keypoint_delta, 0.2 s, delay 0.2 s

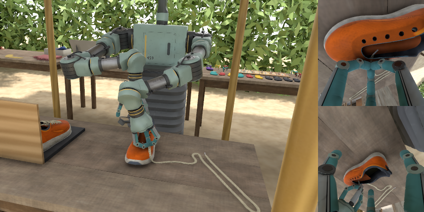R -83 406 1097, 5 100 -7, 98 -4 18, 142, tips 0 -82 146, 71 41 147, -71 41 147. L -16 479 932, 33 93 15, -12 -12 99, 0, tips 0 7 133, 7 -4 133, -6 -4 134. Base. Camera 535, 1 32 95, 100 -5 0

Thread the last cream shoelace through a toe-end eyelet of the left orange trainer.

R500500500t500499500i500501500m501499500 L501495499498497513501501484t500509499i506497499m493496498 B500500500
